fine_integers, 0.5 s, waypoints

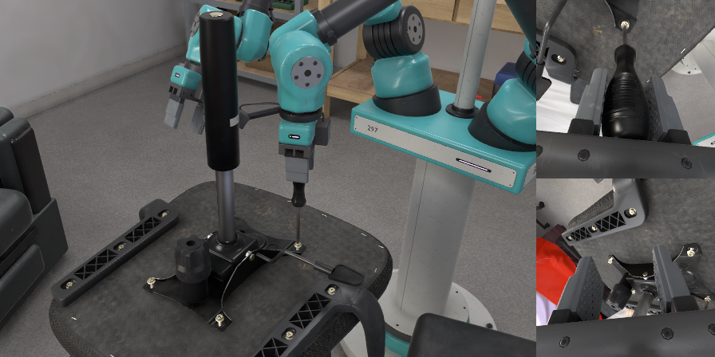R 713 -260 973, 48 -1 -88, -86 21 -47, 49. L 689 17 970, -2 1 -100, -89 -46 1, 34. Camera 1319 519 1450, -63 -57 -53, -67 74 0
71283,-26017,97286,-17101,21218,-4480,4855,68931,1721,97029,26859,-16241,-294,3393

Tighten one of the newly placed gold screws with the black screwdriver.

71287,-26029,97271,-17099,21220,-4479,4855,68928,1719,96864,20958,-23444,-284,48
